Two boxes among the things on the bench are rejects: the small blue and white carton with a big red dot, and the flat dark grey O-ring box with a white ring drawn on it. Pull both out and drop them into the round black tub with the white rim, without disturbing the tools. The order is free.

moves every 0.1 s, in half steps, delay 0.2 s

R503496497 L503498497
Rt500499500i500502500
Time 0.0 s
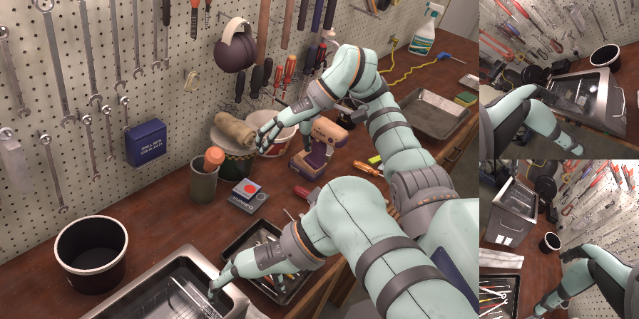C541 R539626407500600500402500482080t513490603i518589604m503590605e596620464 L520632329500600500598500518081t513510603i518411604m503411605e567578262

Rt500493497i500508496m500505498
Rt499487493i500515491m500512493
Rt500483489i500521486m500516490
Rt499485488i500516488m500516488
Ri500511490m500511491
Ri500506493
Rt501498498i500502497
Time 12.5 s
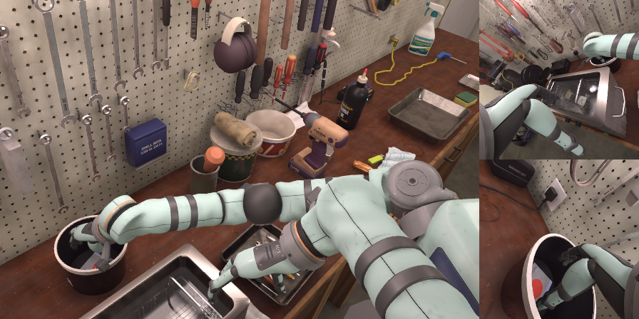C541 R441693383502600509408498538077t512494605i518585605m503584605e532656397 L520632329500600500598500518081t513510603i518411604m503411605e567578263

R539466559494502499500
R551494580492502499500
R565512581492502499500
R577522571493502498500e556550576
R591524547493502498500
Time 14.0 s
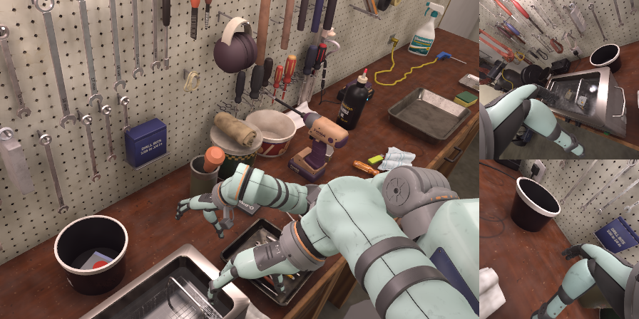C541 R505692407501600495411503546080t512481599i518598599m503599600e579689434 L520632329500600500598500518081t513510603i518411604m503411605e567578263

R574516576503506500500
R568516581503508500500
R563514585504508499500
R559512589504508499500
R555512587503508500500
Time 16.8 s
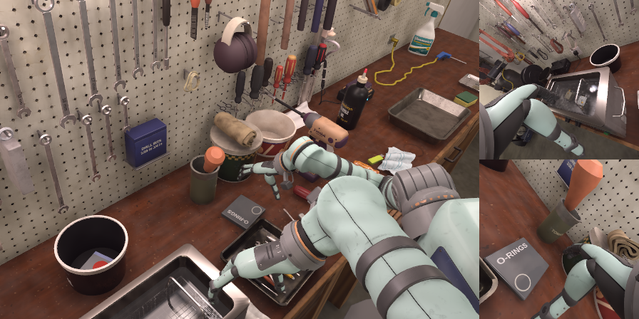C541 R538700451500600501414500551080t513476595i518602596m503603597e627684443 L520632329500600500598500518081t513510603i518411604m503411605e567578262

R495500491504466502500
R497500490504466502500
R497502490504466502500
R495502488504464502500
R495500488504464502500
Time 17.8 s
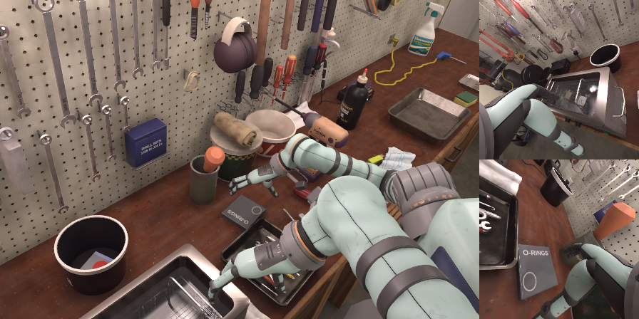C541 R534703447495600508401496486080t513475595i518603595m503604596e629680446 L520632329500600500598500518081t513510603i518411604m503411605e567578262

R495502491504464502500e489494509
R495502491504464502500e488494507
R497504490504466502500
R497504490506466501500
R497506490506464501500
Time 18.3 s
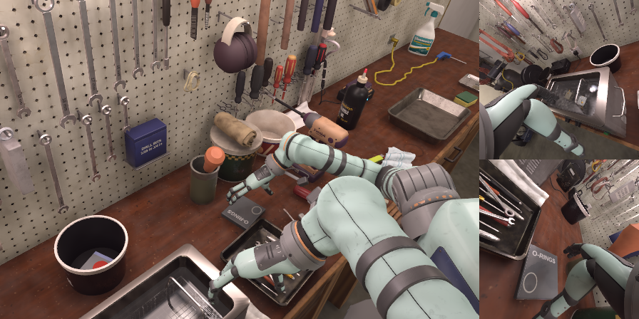C541 R533704444492599509410496456080t513475595i518603595m503604596e626679448 L520632329500600500598500518081t513510603i518411604m503411605e567578262

R495506488503464500500
R497506490503466500500
R498508491506468501500
R498508491504472502500
R499510493503478500500e483508498
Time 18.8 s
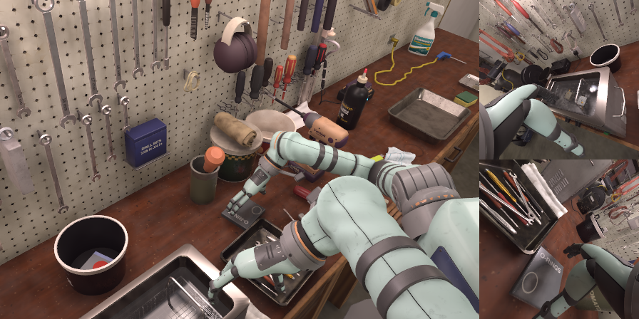C541 R531707442488599510430498429080t513475595i518603595m503604596e622677451 L520632329500600500598500518081t513510603i518411604m503411605e567578262

R499518496502488499500
R500522497500494500500
R503518497
R503512497t500501501i500498502m500497502
R503506497t500505504i500492505m500491506
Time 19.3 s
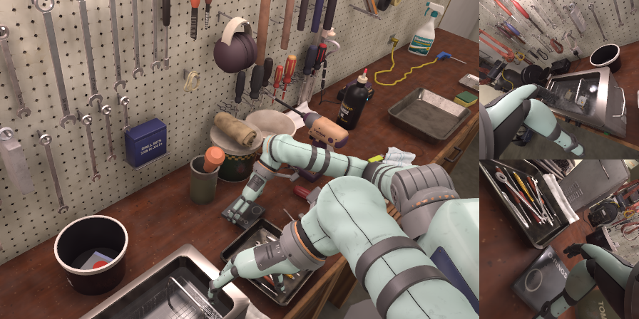C541 R530712441486599510443500418080t513475595i518603595m503604596e618679450 L520632329500600500598500518081t513510603i518411604m503411605e567578262

R502502499t500510507i500488508m500488508
R502500499t500510506i500488507m500488507
Rt500508504i500493504m500494503
Rt500504502i500496502m500499500
Rt501512505i500495502m500499500
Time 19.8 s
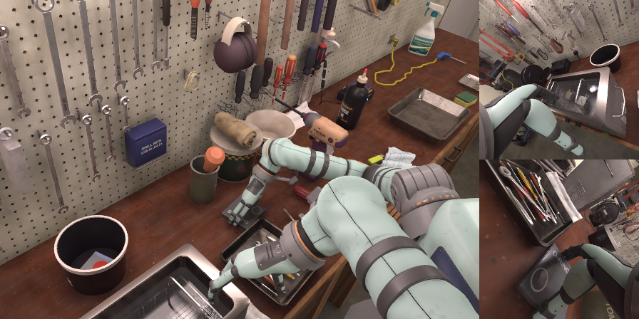C541 R530715441486599509443500418080t512482600i518595602m503594604e618680449 L520632329500600500598500518081t513510603i518411604m503411605e567578262

Rt500516505i500491503m500497500
Rt501518506i499489504m500496501
R502498499
R502490499t501516505m500495501
R500480497
R494462489503500503500
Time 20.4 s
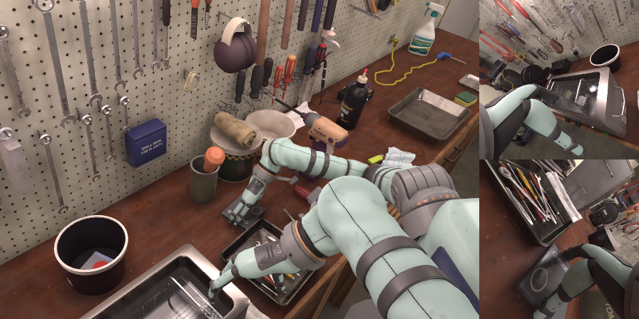C541 R530714441486599510443500418080t512484601i518595602m503593604e618679450 L520632329500600500598500518081t513510603i518411604m503411605e567578262

R488446476504500505500
R475440458505500509500
R463442443507500512500e463498505
R451446432509500514500e450506500
R444454427508500516500
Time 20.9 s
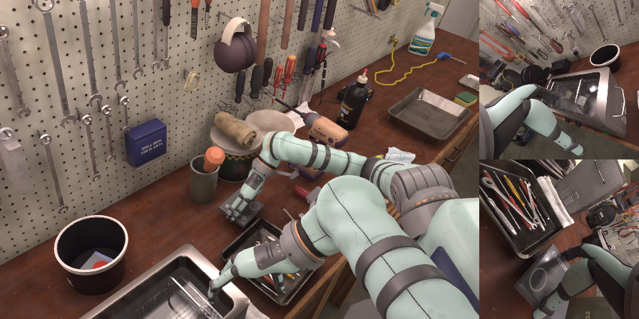C541 R525703434481597513443500418080t513484601i518595602m503593604e613676453 L520632329500600500598500518081t513510603i518411604m503411605e567578262

R441458429508500516500t499515505i500489504
R437458433510500515500
R432460440511500517500e418506483
R427462444510500518500e416508474
R422462447508500516500e415504470
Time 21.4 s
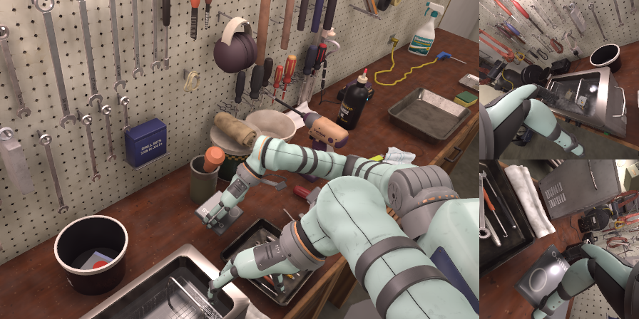C541 R510692418470593522443500418080t512484601i518594602m503593604e598676452 L520632329500600500598500518081t513510603i518411604m503411605e567578262

R420462454510500515500e415500467
R417466457510500515500e419500458
R416470458508500516500e422500453
R414474457508498516500e427500449
R413478458510498515500e430498444
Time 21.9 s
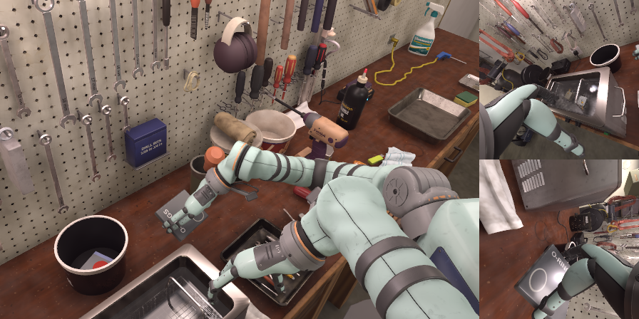C541 R487682405457585530442500418080t512484601i518594602m503593604e574676444 L520632329500600500598500518081t513510603i518411604m503411605e567578262

R413480458511500517500
R413482458511500517500
R414486460511500517500t501514505
R417488460508498516500
R429490465509498514500
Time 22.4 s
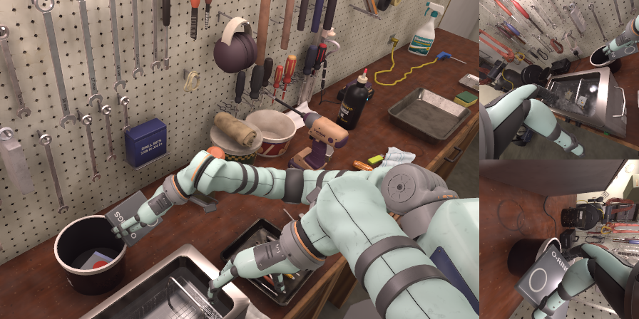C541 R459676393445574539442500418080t512484601i518594602m503593604e552673426 L520632329500600500598500518081t513510603i518411604m503411605e567577263

R444492474507500512500
R463494481505500509500
R480496488
R492498494
hold
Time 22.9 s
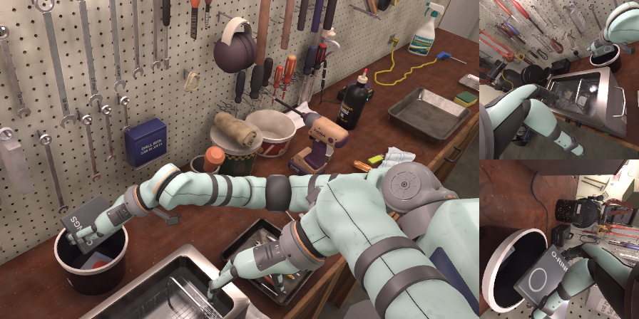C541 R443674386438565543443499418080t513484601i518594602m503593604e544669417 L520632329500600500598500518081t513510603i518411604m503411605e567577263

hold
R503498497501500502500
hold
R503500497
R505508496
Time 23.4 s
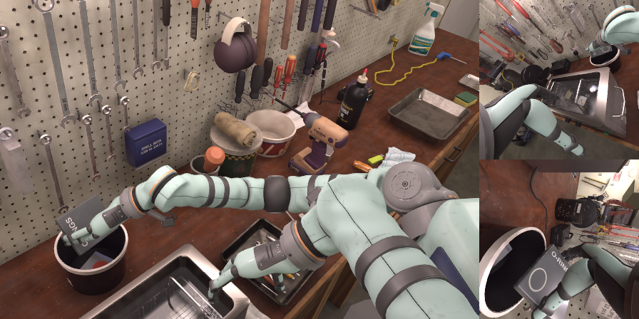C541 R442674386437565543443499418080t513484601i518594602m503593604e543669416 L520632329500600500598500518081t513510603i518411604m503411605e567577263

R506522498500498500500
R506536498
R505538496
R505526496
R503512497t500507503i500495502m500497501
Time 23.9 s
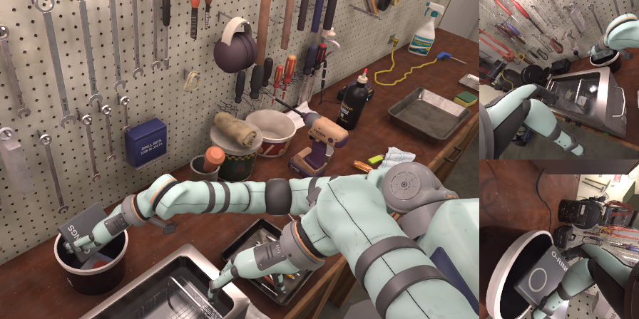C541 R442681385437565543444499417080t513484601i518594602m503593604e545671416 L520632329500600500598500518081t513510603i518411604m503411605e567577263

R503504497t499500500i500499500m500500501
R504502499t500499499i500501499m500501499
R504498499t500499500i500502499m500502499
Rt500499499i500503499m500503498
Rt500498498i500503498m500503498
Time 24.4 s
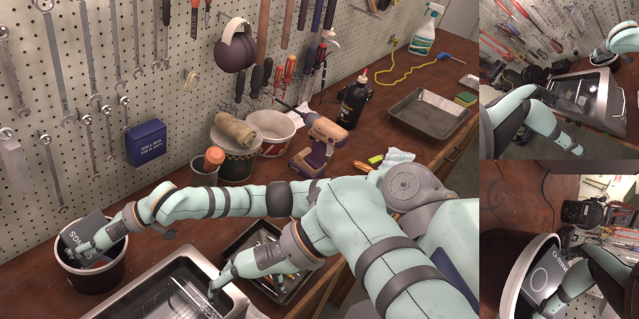C541 R442685385437565542444499417080t513482600i518595601m503594604e546673416 L520632329500600500598500518081t513510603i518411604m503411605e567577263

R503496497t500494495i500506495m500508494
Rt499495496i500505496m500505496
Rt500497498i500506496
hold
Rt501501500i500503497
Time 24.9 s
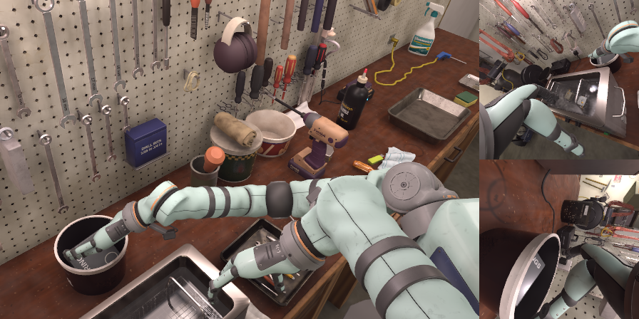C541 R443685385437565542444499417080t512477596i518600599m503601599e546673416 L520632329500600500598500518081t513510603i518411604m503411605e567577263

R503488497i500503497
R504476499t500501500i500503497
R507460499i500503497
R512444498i500503497
R522428498i500503497
R533420499i500503497
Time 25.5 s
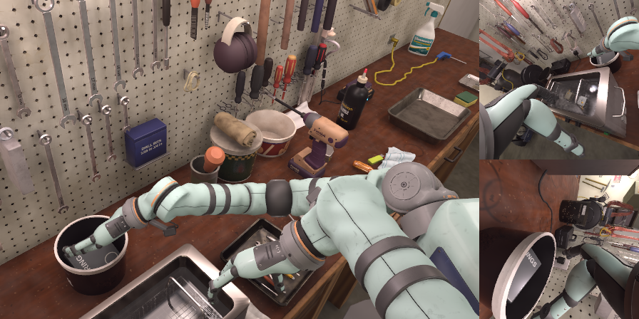C541 R443680385437565543444499417080t513478596i518600599m503601599e545671416 L520632329500600500598500518081t513510603i518411604m503411605e567577263

R536430499i500503497e496490508
R534444500i500503497
R527462498i500503497
R517476499i500503497
R510488499i500503497
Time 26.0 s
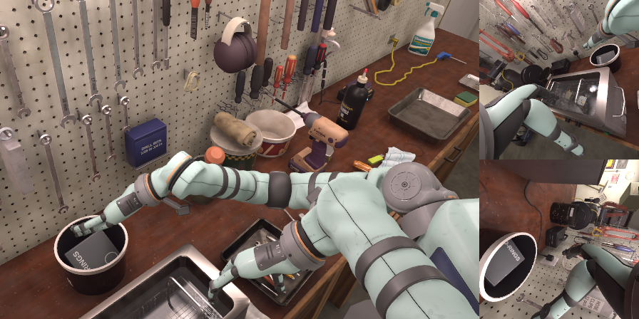C541 R450663385437565542444499417080t513478597i518600599m503601599e544668419 L520632329500600500598500518081t513510603i518411604m503411605e567578263

Ri500503497
Ri500503498
hold
hold
hold
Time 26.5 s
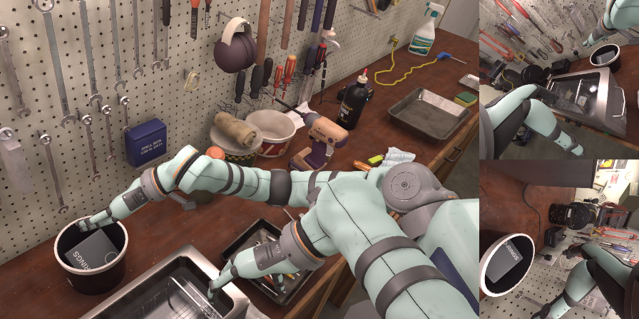C541 R452660385437565542444499417080t513478597i517600599m503601599e545667420 L520632329500600500598500518081t513510603i518411604m503411605e567578263

hold
hold
hold
R503496497
hold
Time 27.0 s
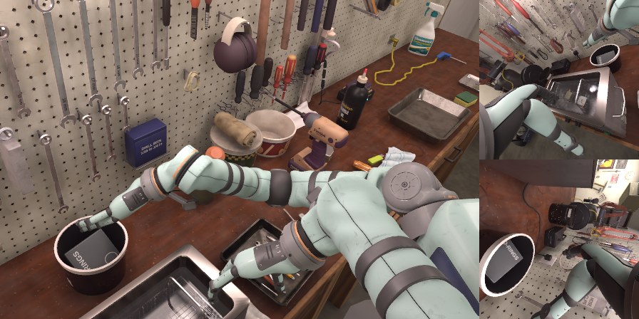C541 R452660385437565542444499417080t513478597i517601599m503601599e545667420 L520632329500600500598500518081t513510603i518411604m503411605e567578263

hold
hold
hold
hold
hold
hold
Ri500502498
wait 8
Ri501503497
Ri501503497
Ri501503497
Ri500503497
Ri500503497
Ri500503497
Ri500503497
Ri500503497
done
